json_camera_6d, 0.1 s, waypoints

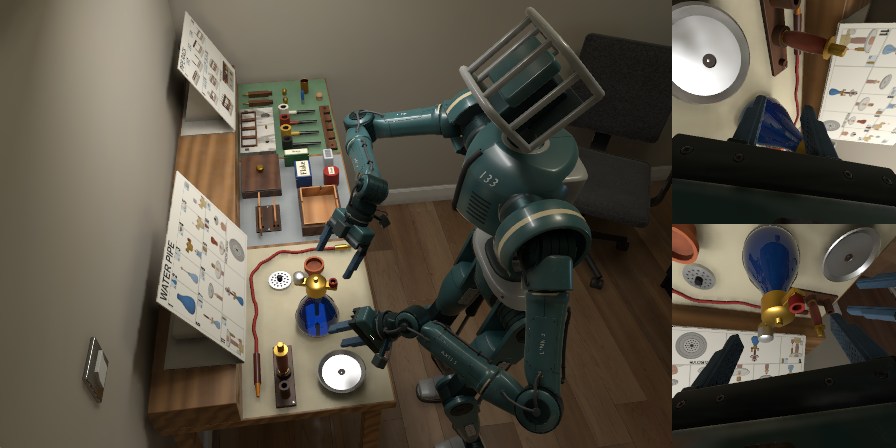R -4 89 1398, -43 82 38, 60 57 -56, 102. L 9 269 1352, -76 27 60, -58 -71 -41, 41. Base. Camera 1291, 0 -70 -71
{"right": {"position": [-0.004, 0.089, 1.398], "rotation": [0.680, 0.013, 0.733, 0.595, 0.575, -0.562], "gripper": 0.102}, "left": {"position": [0.009, 0.269, 1.352], "rotation": [-0.310, 0.652, -0.692, -0.577, -0.708, -0.408], "gripper": 0.041}, "base": [0.000, 0.000, 0.000]}

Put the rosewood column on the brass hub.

{"right": {"position": [0.027, 0.103, 1.398], "rotation": [-0.003, -0.279, 0.960, 0.835, 0.527, 0.155], "gripper": 0.102}, "left": {"position": [-0.030, 0.269, 1.328], "rotation": [0.271, 0.909, -0.318, -0.750, -0.007, -0.661], "gripper": 0.041}, "base": [0.000, 0.000, 0.000]}
